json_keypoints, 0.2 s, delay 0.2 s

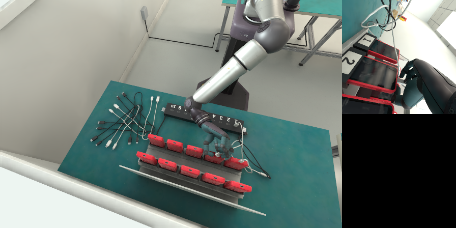R 780 -56 152, 98 12 -14, -9 97 21, 13, tips 17 27 106, 17 67 108, 7 43 74, -10 40 66, -22 39 60. Base. Camera 930 -154 754, -42 -18 -89, -29 95 -6
{"arm": {"points": [661.8, -70.7, 169.1, 781.2, -72.4, 148.3, 778.2, -39.9, 155.4], "thumb": [17.4, 26.6, 106.1], "index": [17.4, 66.9, 107.7], "middle": [6.6, 43.1, 73.8], "ring": [-10.0, 40.3, 66.3], "little": [-21.5, 38.9, 59.6]}, "base": [0.0, 0.0, 0.000]}

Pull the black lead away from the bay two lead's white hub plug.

{"arm": {"points": [630.0, -75.1, 188.1, 749.4, -76.9, 167.3, 746.3, -44.1, 174.4], "thumb": [17.3, 26.8, 106.0], "index": [17.4, 66.8, 108.5], "middle": [6.6, 43.1, 73.9], "ring": [-10.0, 40.5, 66.5], "little": [-21.0, 39.2, 59.1]}, "base": [-0.1, 0.0, 0.000]}
